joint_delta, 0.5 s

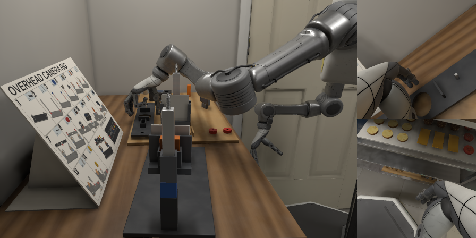R joints 2 14 -33 97 -155 86 -162, 300 -20 556, -62 1 -78, 73 36 -58, 104, tips 9 -10 133, 25 112 135, 7 113 135, -11 113 131. L joints 34 57 -38 104 30 -86 78, 675 423 847, 0 -1 -100, -81 -59 0, 85, tips 10 0 134, 25 -99 135, 6 -102 135, -11 -44 71. Torso joints 672. Base. Camera 7 1220 1177, 51 -79 -33, -84 -54 0

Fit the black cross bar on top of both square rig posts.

Rt500500500i500500500r500500500 L488492494491484516504483t502492500i500509500m500510500r500500500 B500500500
